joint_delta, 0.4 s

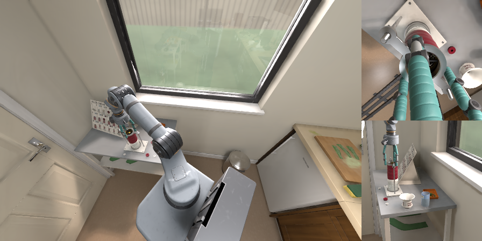R joints 31 -27 59 75 -14 54 -46, 652 -105 223, 0 0 -100, 48 -88 0, 78. Torso joints 937. Base. Camera -13 106 989, 40 -53 -75, -80 -60 0

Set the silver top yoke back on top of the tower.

R500500500501501499500515 B500500500
